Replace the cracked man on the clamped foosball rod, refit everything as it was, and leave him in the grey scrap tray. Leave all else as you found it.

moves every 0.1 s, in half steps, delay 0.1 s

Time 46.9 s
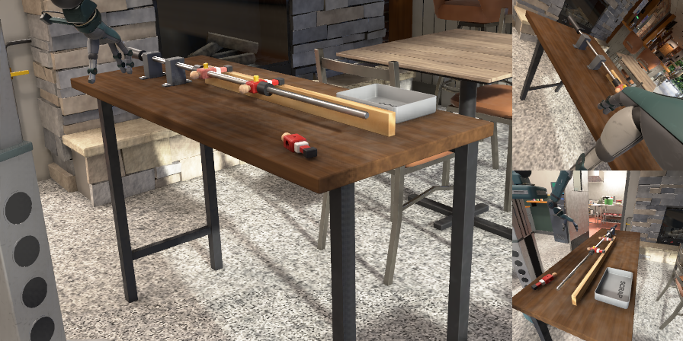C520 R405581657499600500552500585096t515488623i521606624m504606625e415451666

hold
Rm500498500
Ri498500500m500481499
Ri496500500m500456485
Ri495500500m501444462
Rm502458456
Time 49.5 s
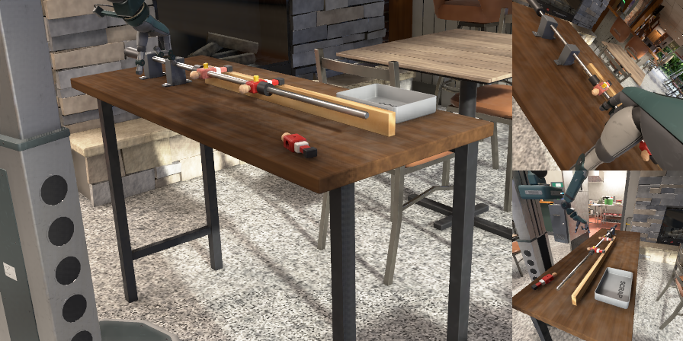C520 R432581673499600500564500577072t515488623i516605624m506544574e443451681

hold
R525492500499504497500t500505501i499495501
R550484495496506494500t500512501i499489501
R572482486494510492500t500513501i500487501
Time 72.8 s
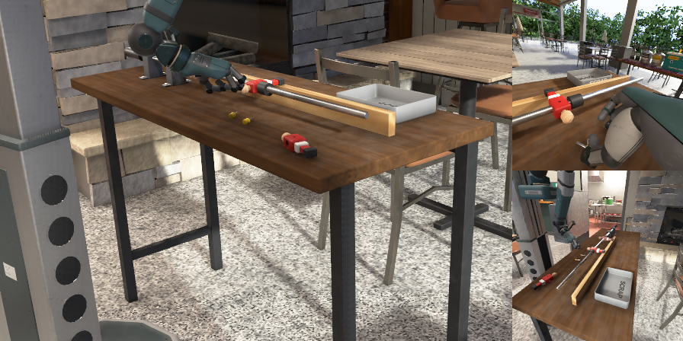C520 R477594644531581550591490460016t517525606i517569608m507544574e475478634

Rt500497504i499503506
Rt501488514i498515515
Rt500475517i498528516
Rt499468512i500531509
hold
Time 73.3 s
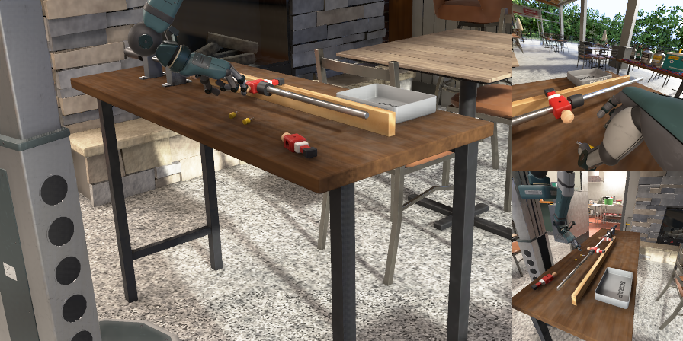C520 R477594644531581550591490460053t517502624i515597625m507544574e475478634

Rt498487500
Rt498494499
Rt499497499
hold
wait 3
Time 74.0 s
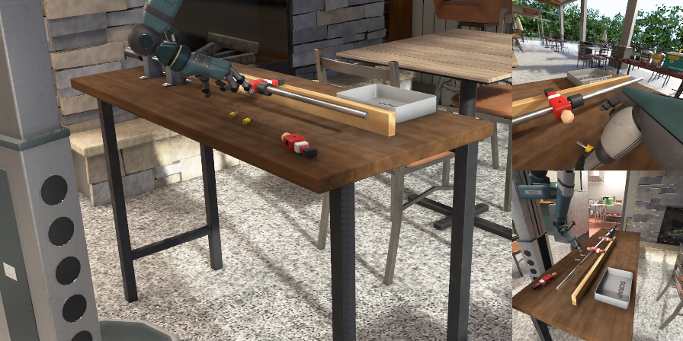C520 R477594644531581550591490460072t515488623i516605624m507544574e475478634

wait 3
R502496501t500502501i500498501
R505474504494494498500t500517502i500483502
R510452508484486497500
R519438513474478496500
R524440518468470496500t500509499i500492499
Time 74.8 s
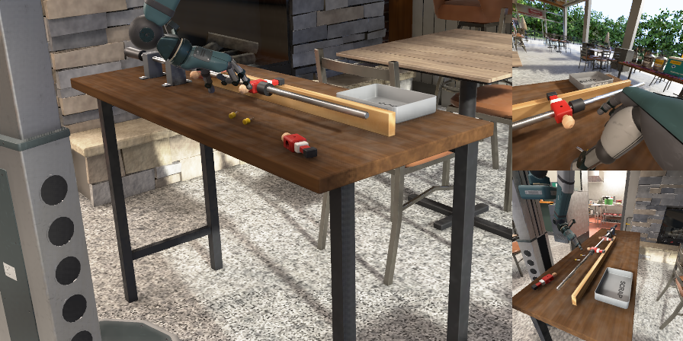C520 R479587644529584546593486467049t515502625i516589626m507544574e474467635

R527458521462466494500t500509499i500491499
R527476521460464493500t500502500i500501500
R527490519463466492500t500506500i500496500
R527496521463466492500t500504500i500496500
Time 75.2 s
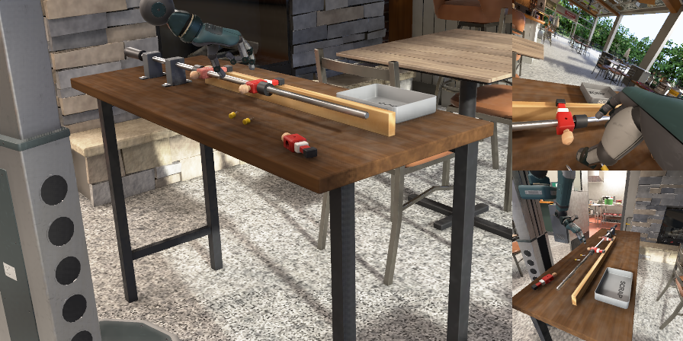C520 R484580648524593528597476495040t515509624i516584626m507544574e472455638

R527500521463464492500t500504500i500496500
R525500521461464491500t500499500
R525502521461464491500t500504500i500495500
R525504521463464492500t500502500i500498500
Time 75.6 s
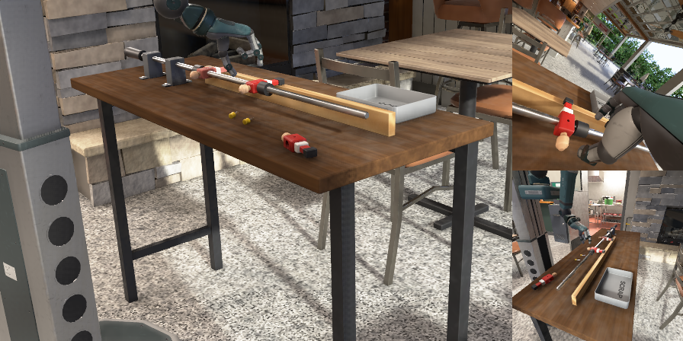C520 R490580651525596508593473527034t515513624i516580626m507544574e470450641

R525512521467468491500t500505500i500495500
R521520519471472493500t500501500i500501500
R518526514477478493500
R515524511485484495500t500499500
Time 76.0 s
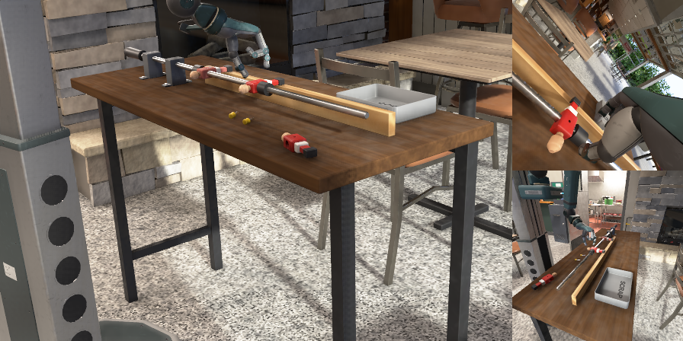C520 R495583654531595492582478552029t515516624i516577626m507544574e469452644

R508516507492492498500
hold
hold
R500498500500500500500
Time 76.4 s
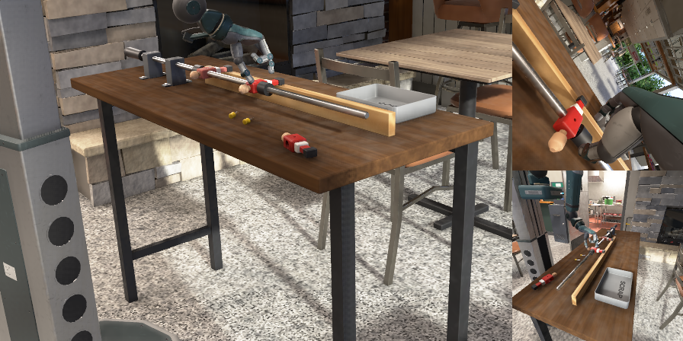C520 R496586655533594489579479558030t515516624i516578626m507544574e469454645

R500502500
R504518499
R509532497500502500500
R512538495
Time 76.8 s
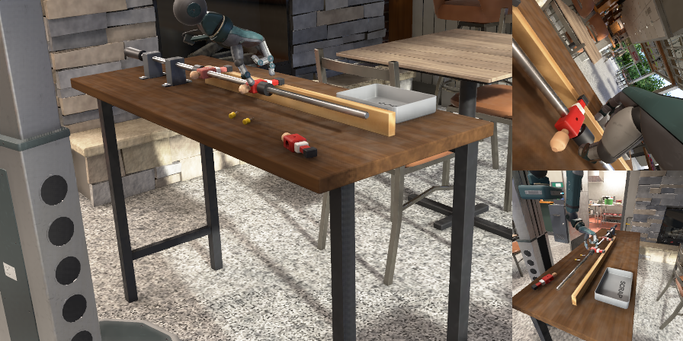C520 R497589655533594489579479557030t515516624i516578626m507544574e470457645

R512534495500502500500
R507522498
hold
hold
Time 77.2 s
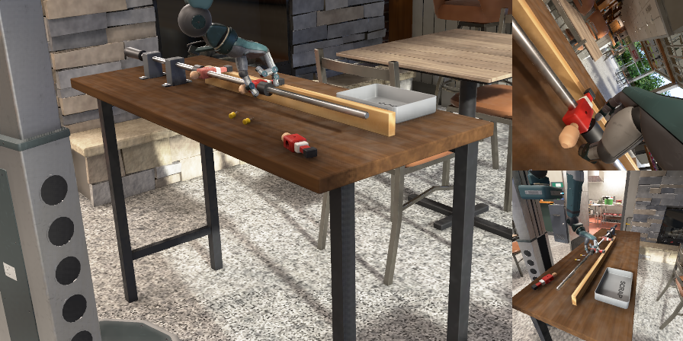C520 R499594654533594488580479557030t515516624i516578626m507544574e471462645

Rt500505500i500495500
hold
Rt500505500i500495500
Rt500505500i500495500
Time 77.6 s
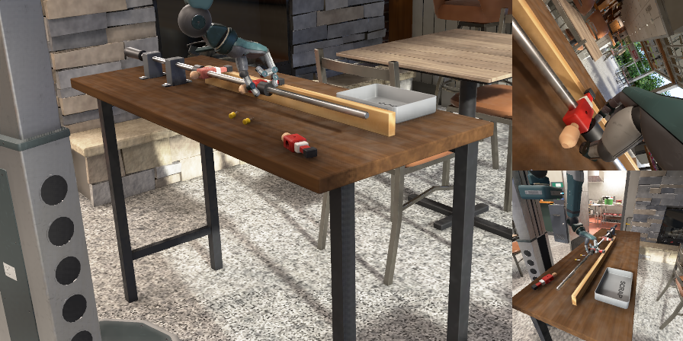C520 R499594654533594488580479557024t515520625i516573626m507544574e471462645

Rt500504500i500495500
Rt500504500i500495500
Rt500505500i500495500
Rt500505500i500495500
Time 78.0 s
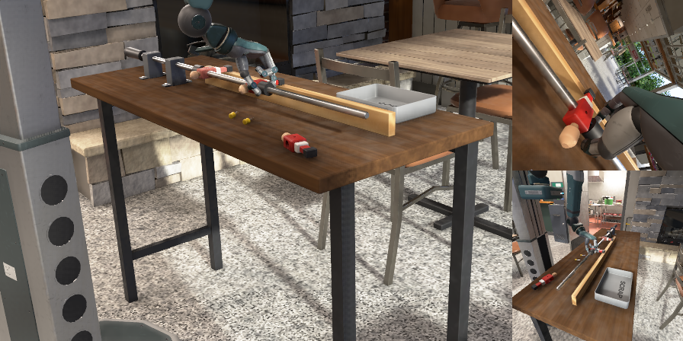C520 R499594654533594488580479557017t515524625i516568626m507544574e471462645

Rt500501500i500499500
Rt500506498i500493498m500500499
Rt501512496i501488496m500500497
Rt501517495i502484495
R503500497499500502500t501516496m500500497
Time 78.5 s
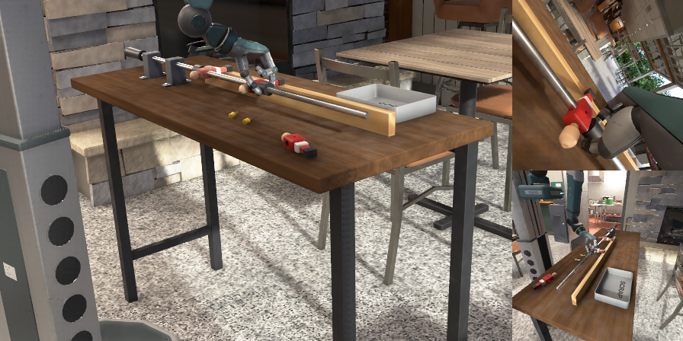C520 R499594654533594488580479557015t515525624i515566625m507544572e471462645

R514500483492502510500m500500497
R529498468485502520500m500500497
R545498447477500526500m500500497
R558498431474500527500
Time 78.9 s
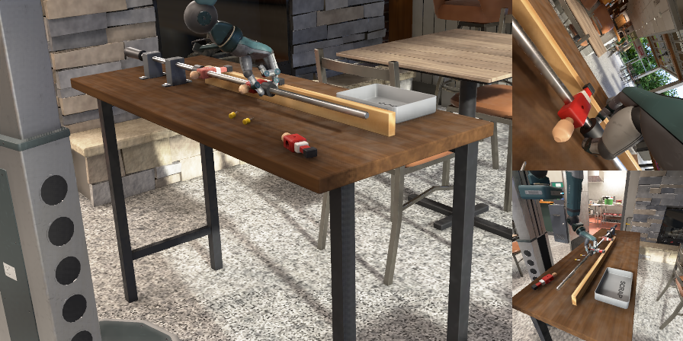C520 R502594650524595481582491557014t515525624i515566625m507544568e472456639

R564500420477500524500m500500497
R565500416481500521500
R566500414482500515500m500500497
R566498412486500512500
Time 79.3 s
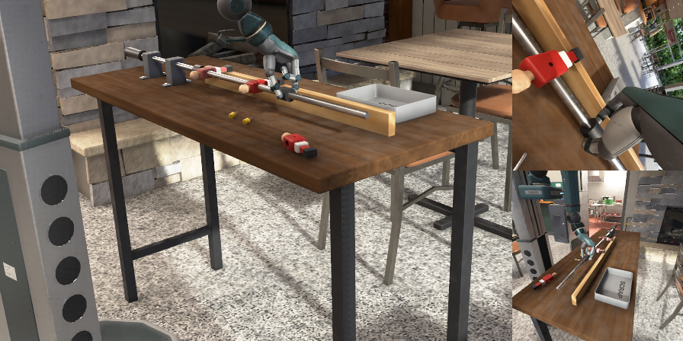C520 R514594633508594467581513557015t515525624i515566625m507544565e473453628

R566500412486500510500
R565500412487498508500m500501499
R565500412490498505500
R565500412490498505500
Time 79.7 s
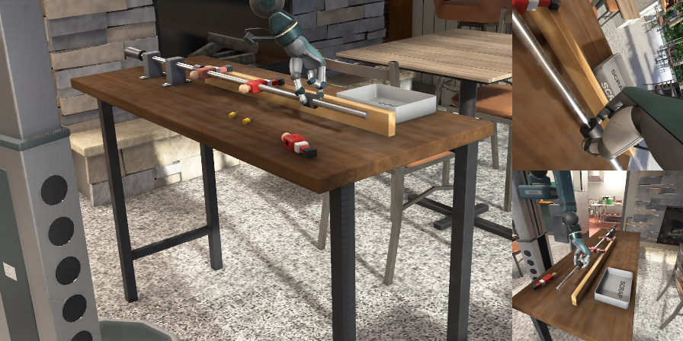C520 R527594615502591458579525556015t515525624i515566625m507544563e475456617

R565500412491498503500
R565500412491498503500
R563500411491500501500
R562500413493500502500
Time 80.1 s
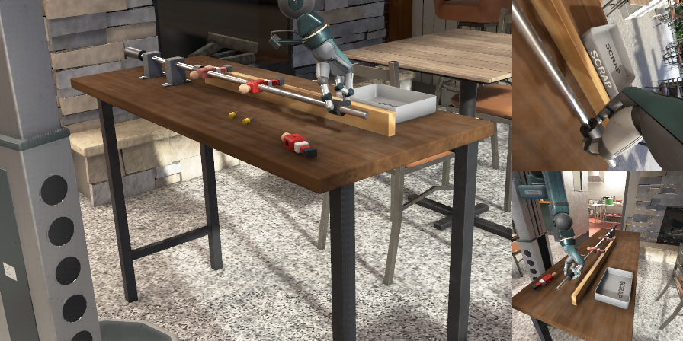C520 R540594597499588452578531555015t515525624i515565625m507545563e475464607

R558500420493498502500
R550500430494498500500
R539498445494498498500
R528498461
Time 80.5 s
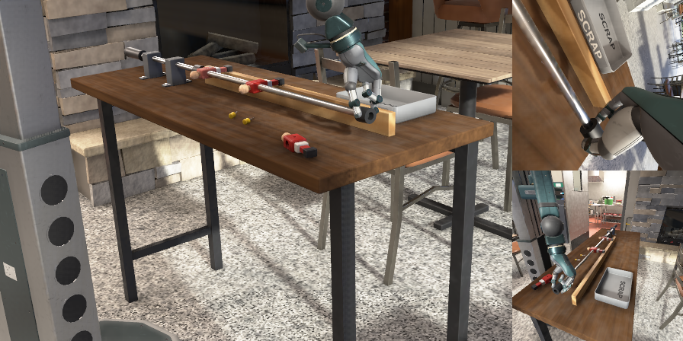C520 R552594581498586448577534554015t515525624i515566625m507545563e475473601

R514500477497500501500
hold
R498500499500500500500
R500500500
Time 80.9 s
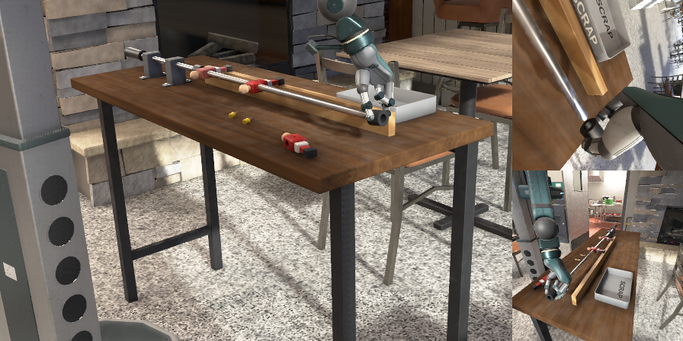C520 R554594577498585447576535554015t515525624i515566625m507545563e475475600

R500500500
R497500497
R481492487500502500500
R459486472500506500500
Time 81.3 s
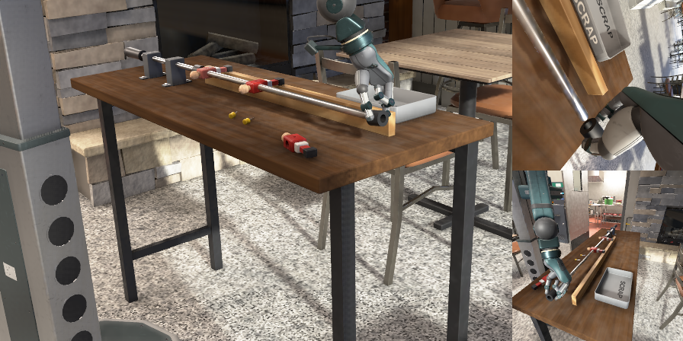C520 R554594577498585447577535554015t515525624i515566625m507545563e475474599

R435480462501510498500
R420480468501514496500
R413484497502514492500
R410492532504512489500
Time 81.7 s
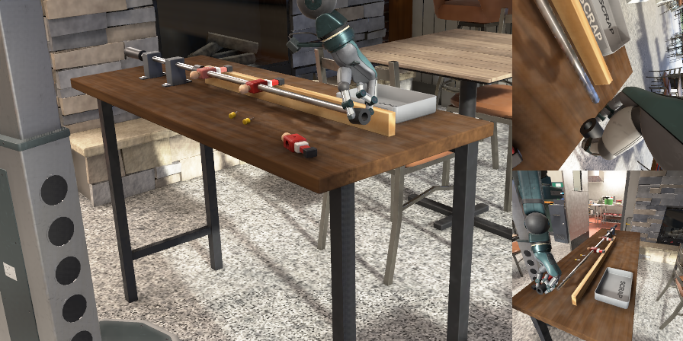C520 R540590571496585448581533548015t515525624i515566625m507545563e472460595

R414498558504510487500
R418502570507508485500
R423504576507506484500
R423504576507504484500
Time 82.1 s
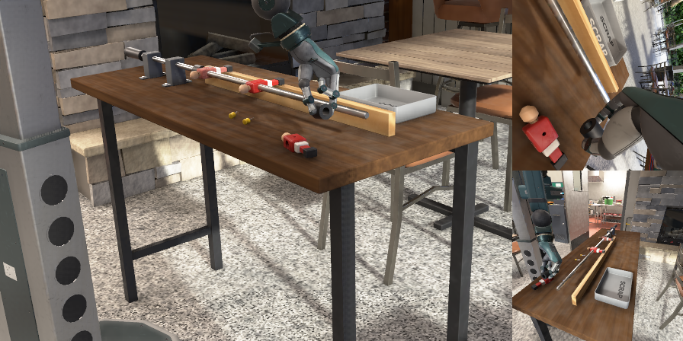C520 R523590583502587451587522543015t515525624i515566625m507545563e472452600

R423504576509504484500
R422504578509502484500
R425508576511500485500
R428514573511500487500
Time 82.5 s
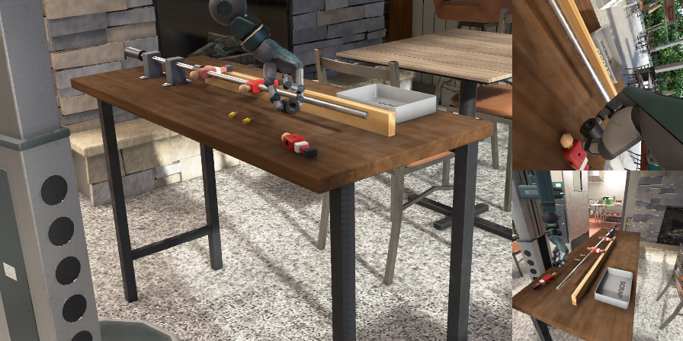C520 R507591599512589457590508543015t515525624i515566625m507545563e473452608

R443532559509498490500
R463548543504496493500
R482552524
R492544512
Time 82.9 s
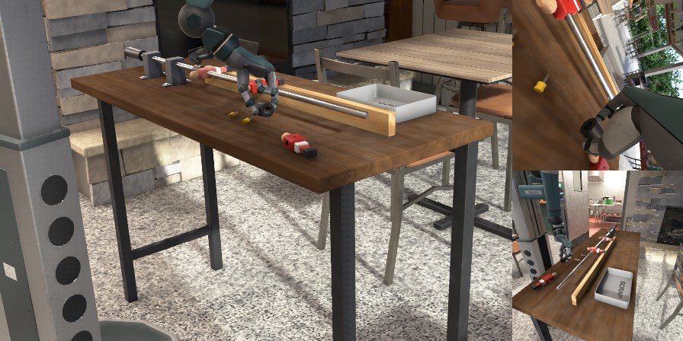C520 R497598610519590462590500544015t515525624i515566625m507545563e476462613

R496534505
R499526504500500500500t501512497i501489497
R501516503t500504499i500496499
Rt500499500i500501500
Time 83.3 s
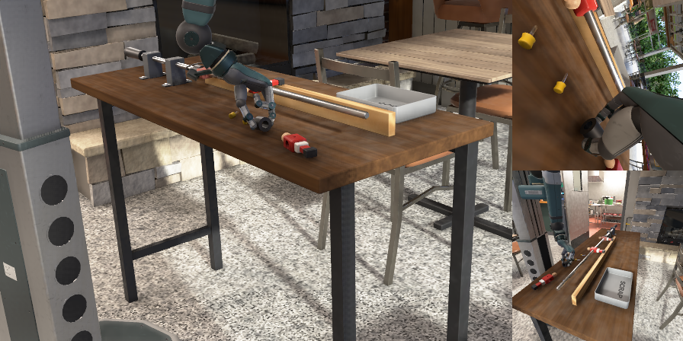C520 R496605611519591462589500545015t515525624i515566625m507545563e476468614

R500500500t500497500i500503500
Rt500495500i500505500
Rt500490500i500512500m500499505
Rt500492500i500510500m500498507
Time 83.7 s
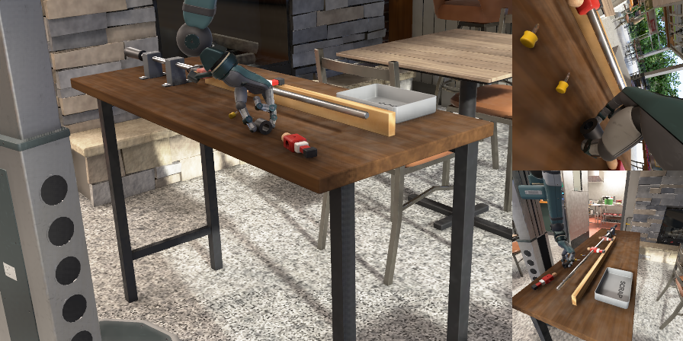C520 R496605611519591462589500545021t515521624i515570625m507545563e476468614

Rt500496500i500506500m500498508
Rm499500506
Rm499501504
hold
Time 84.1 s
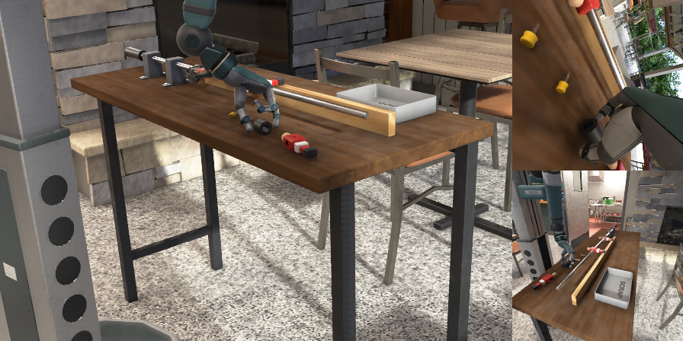C520 R496605611519591462589500545030t515515624i515578625m506543572e476468614

hold
R495478509500498500500m500500501
R492454518500496500500t500501500i500499500
R491428527503496499500t501506500i501494500m500500499
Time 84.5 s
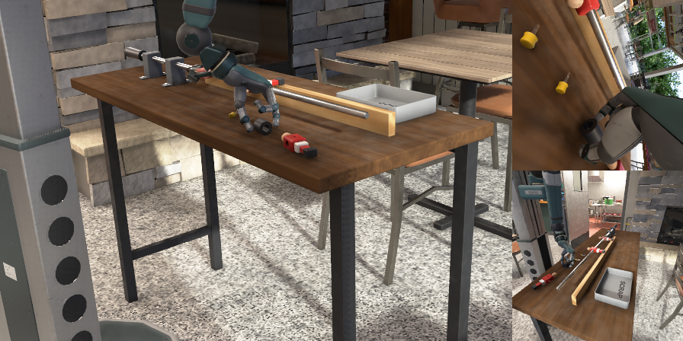C520 R496602612519591463589500546031t515515624i515578625m506544574e476464615

R494416532508500496500t500501500i500499500m501500500
R501410549513502492500
R505418569520502490500m500500501
R506446592525498489500
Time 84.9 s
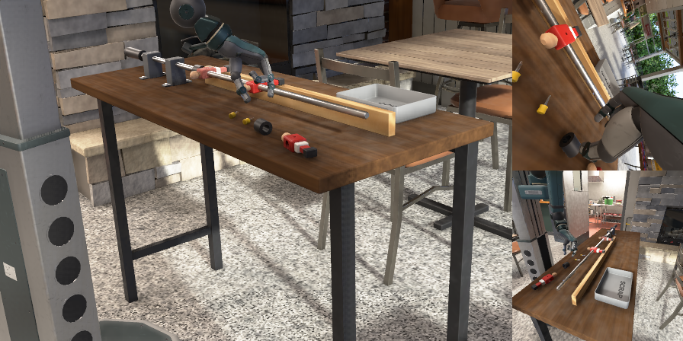C520 R495585620523592469589493546028t515517624i515577625m507544574e472448622

R508476610526496490500
R510494617528494490500
R510498619530494491500
R508498618532494493500
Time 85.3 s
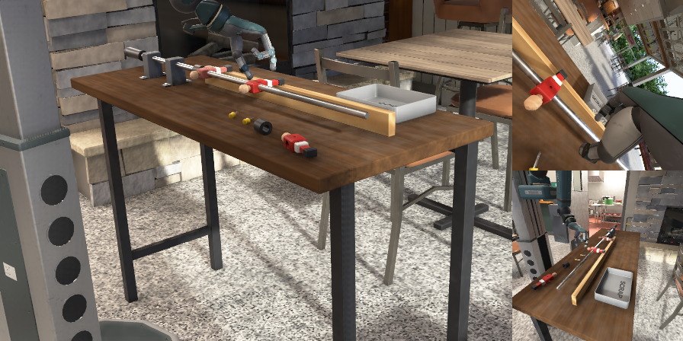C520 R498580643531594488586478545029t515517624i515577625m506544574e470448638

R507500614531496495500
R507500601528496497500
R506500586524496497500
R504500566520498498500
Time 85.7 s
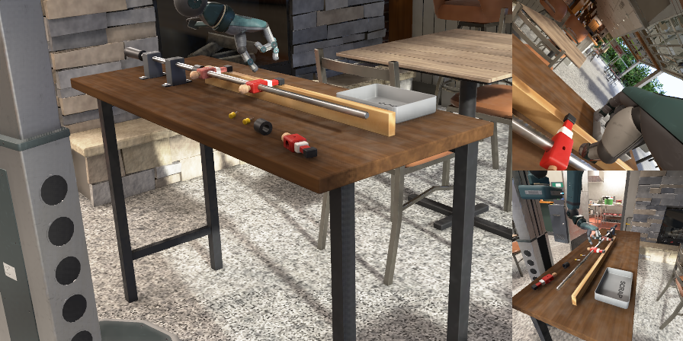C520 R499580665533594508584466542029t515517624i515577625m506544574e467452650

R503500549515498501500
R501500528
hold
hold
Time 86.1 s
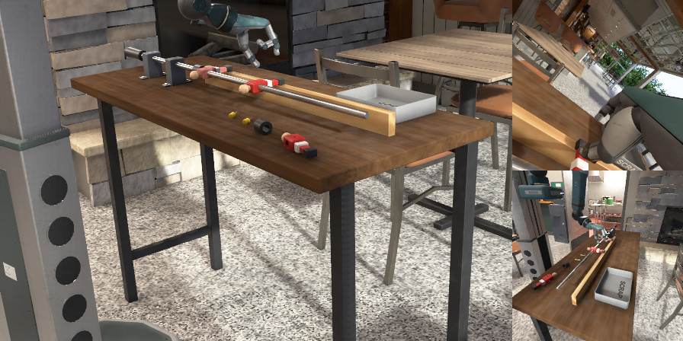C520 R500580674533593516584463540029t515517624i515577625m506544574e466453653

hold
R498522499501500498500
R501544498
R504550493502504501500
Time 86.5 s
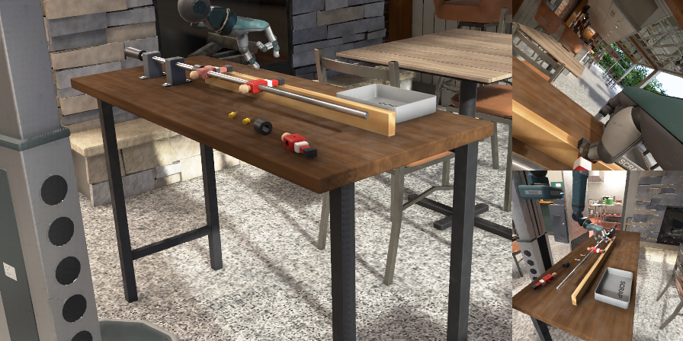C520 R500584674534593516584462540029t515517624i515577625m506544574e467458654

R511540485504508501500
R517524474507512504500
R523510461511518506500
R534500448515526507500
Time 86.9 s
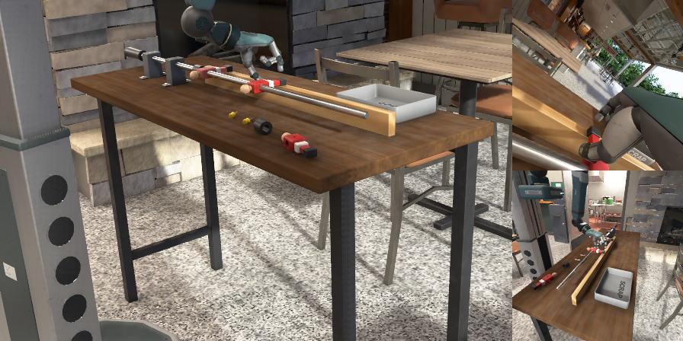C520 R503590669533593518588463531029t515517624i515577625m506544574e469464650

R543500432518532508500
R550500417525538508500
R554502404529544509500
R559502397531546508500
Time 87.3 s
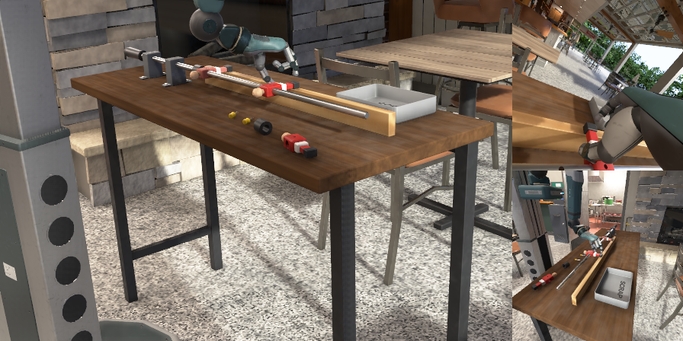C520 R513590654533591525594466500029t515516624i515577625m506544574e474464638

R559504395532546506500
R557504395530544504500
R556504394530544504500
R556506394533544502500
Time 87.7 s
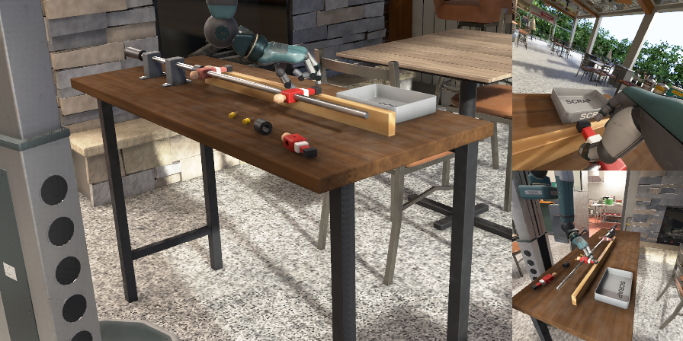C520 R525590633539586534589474463029t515516624i515577625m506544574e476466623

R554506393533544502500t500501500i500499500
R552508393534542500500t500506500i500495500m500500499
R551506395532542498500t501510499i501491499m500500497
R546508404530538497500t501514498i502487498
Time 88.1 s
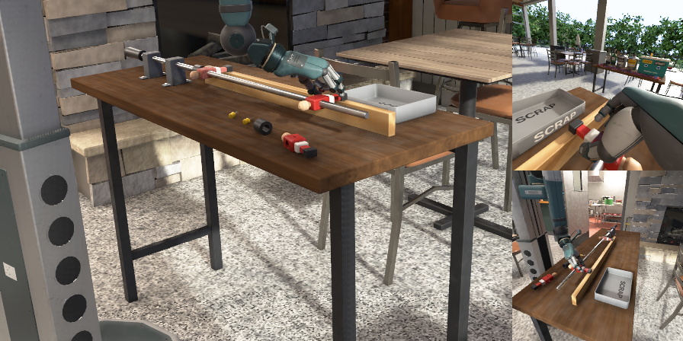C520 R537592613550576540573487433022t515521624i515573625m506544573e476470610

R540506414528532499500t500499500i500501500m500500501
R533506431522526497500t499494501
R527506448516520497500t499495501i499504501
R524506472509510499500t499499501
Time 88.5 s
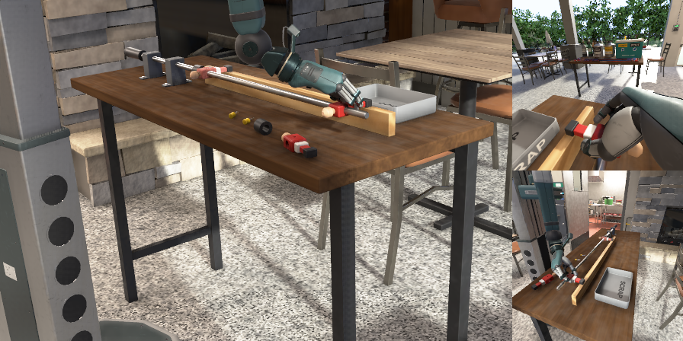C520 R545593599560568542559499419023t515520624i515573625m506544574e475474602

R521508494t500506500i500496500
R512506502
R504504501500500500500t500501500i500496500
Ri499496500
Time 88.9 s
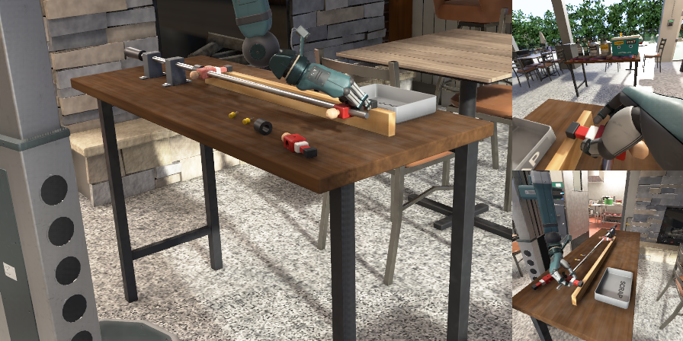C520 R548593598560568542558500418019t515522625i516569625m506543573e475475602

Ri499496500
R501504503i500496500
Ri500495500
Ri500495500
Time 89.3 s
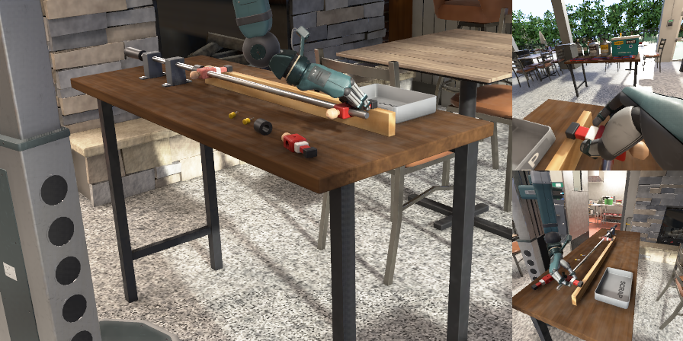C520 R548593598560568542558500418018t515521625i515565625m506543573e475475602

Ri500495500
Ri501495500
Ri501495500
Rt500503500i500498500
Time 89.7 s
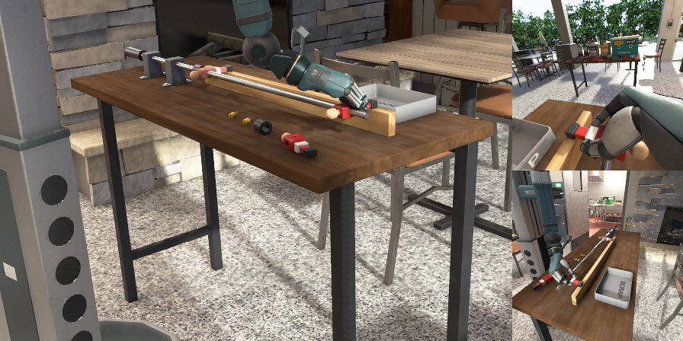C520 R548593598560568542557500418016t515521625i516560626m506543573e475475602

Rt501509498i501495498m500500501
Rt501515497i501490496m500500498
Rt501518496i502486495m500500497
Ri502487495m500500497
Rm500500497
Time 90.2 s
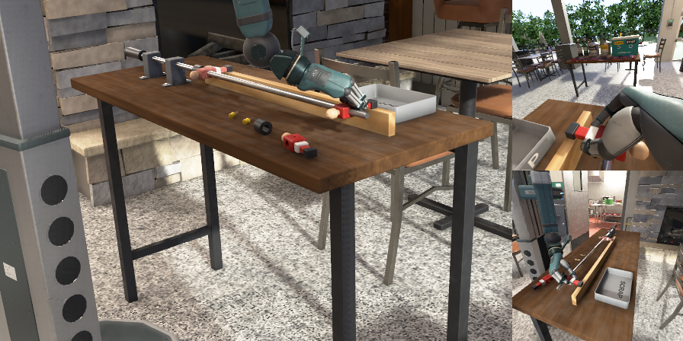C520 R548593598560568542557500418013t515523625i516558625m506544570e475475602

Rm500500497
Rm500500497
R502502501
R514502482496500505500t501515497i502489496m500500497
R529500461492500510500t501514497m500500497
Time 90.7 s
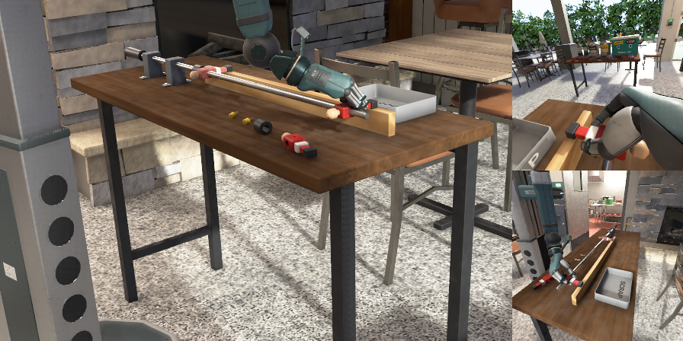C520 R548594598560568542557500418013t515523624i516559625m506544567e475475602

R540500448491500514500t501513497i502490497
R544500443489500513500t500509498i501493498m500501498
R544500441490500511500t500508499i500495499
R544496443492500512500t500509498i500493498
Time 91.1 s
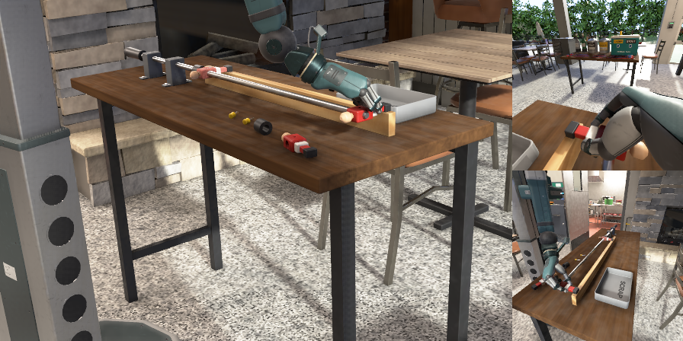C520 R556594587554575538558500418014t515523624i516559625m506545564e474476597

R531476462492498510500t501510498
R518454489491494508500t501511498i501490497
R498436533492486506500t501509498i501491497
R483436572494482506500t501506499i501495498
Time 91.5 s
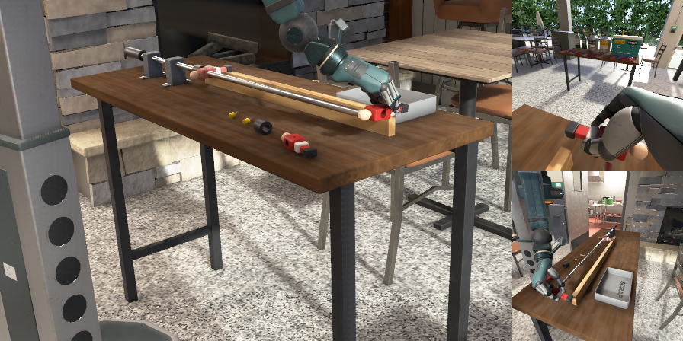C520 R561588582547581535560500420014t515524624i516560626m506545563e474469597

R475456601494478506500t501505499m500500502
R472480619494476506500t501506499i501494498m500499502
R469494627494474504500t501507499i501493498
R469498629494474504500t501509499i501492498m500500499
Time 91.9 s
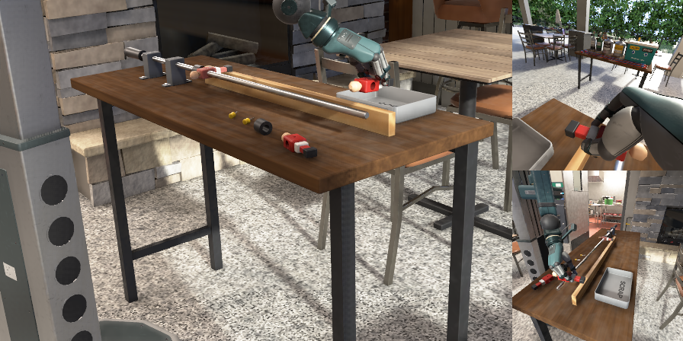C520 R556580602538584538572499431014t515523624i516560625m507544565e474458607

R469500629496474505500i501491497
R469500629494472504500i501491498
R469500629494472504500t501507499i501492498
R469500629494472504500t501508498
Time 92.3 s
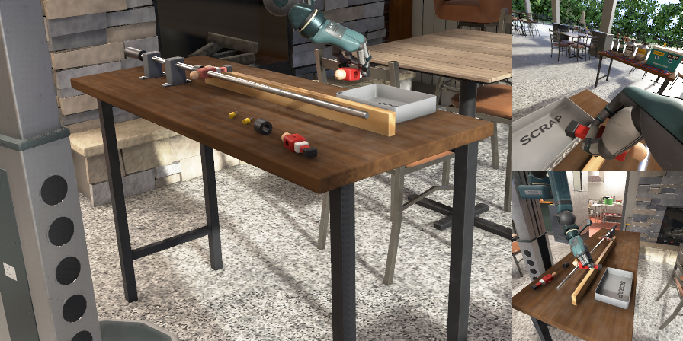C520 R549580628528587541584499446014t515524625i516560625m507545564e474455620

R468498631495472503500t501509498i502490497m500500499
R468498631495470503500t501510498
R469500629495470503500t501511498i502489496
R469500629495472503500
